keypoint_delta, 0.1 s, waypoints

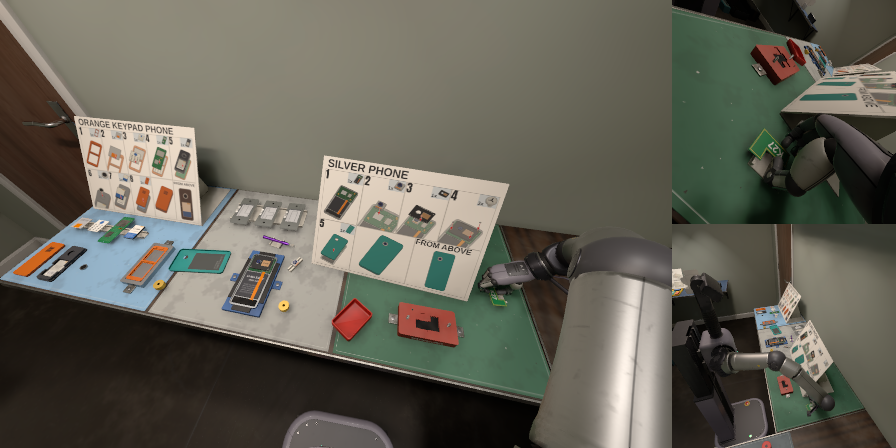R 400 580 294, -2 100 0, -99 -2 14, 9, tips 14 23 90, 15 52 91, 5 37 61, -8 34 54. Base. Camera 588, 0 73 68, 100 0 0

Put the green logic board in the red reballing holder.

R499499500496501501505501500t500502500i500499500m500500498r500500500 B500500500
